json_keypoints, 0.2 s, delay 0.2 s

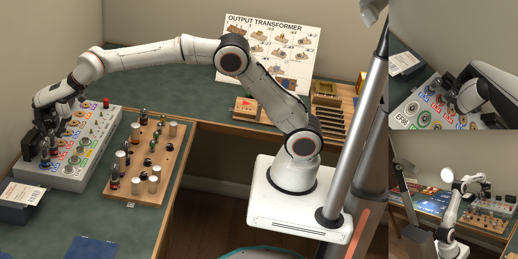R 854 102 146, 3 1 -100, 98 18 3, 12, tips 21 43 176, 22 89 178, 9 64 89, -14 61 79, -31 59 73. Base. Camera 231 1339 1152, 10 -81 -58, -98 -19 9
{"arm": {"points": [850.7, 101.0, 266.1, 838.4, 99.4, 145.7, 869.6, 105.2, 146.6], "thumb": [21.2, 43.2, 175.8], "index": [21.8, 88.8, 178.1], "middle": [9.5, 63.6, 88.7], "ring": [-14.2, 61.2, 79.5], "little": [-30.9, 59.2, 72.5]}, "base": [0.0, 0.0, 0.000]}

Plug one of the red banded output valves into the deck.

{"arm": {"points": [849.8, 100.9, 267.8, 835.7, 98.9, 147.3, 871.3, 105.5, 148.5], "thumb": [21.2, 39.6, 176.2], "index": [21.6, 92.0, 178.5], "middle": [9.4, 63.7, 88.6], "ring": [-14.4, 61.6, 79.0], "little": [-30.2, 58.9, 73.2]}, "base": [-0.2, 0.0, 0.000]}
